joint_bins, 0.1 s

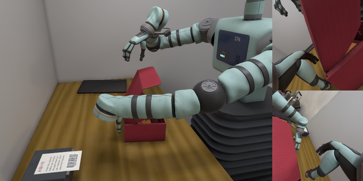R joints 63 43 -32 124 88 -118 83, 473 -89 274, 17 0 -99, 89 43 15, 60, tips 13 3 105, 18 75 105, 3 75 105. L joints 68 23 -50 37 140 -90 -57, 561 51 55, -11 -24 -96, 11 96 -25, 67, tips 13 1 105, 18 -79 106, 4 -79 105. Torso joints 290. Base. Camera 620 701 481, -18 -90 -40, -98 19 0

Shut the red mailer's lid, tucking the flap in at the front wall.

139 120 117 120 129 118 154 188 128 128 128 128 128 128 128 128 128 128 128 128 128 128 128 128 213 128 128 128 128 128 128 128 128 128 128 128 128 128
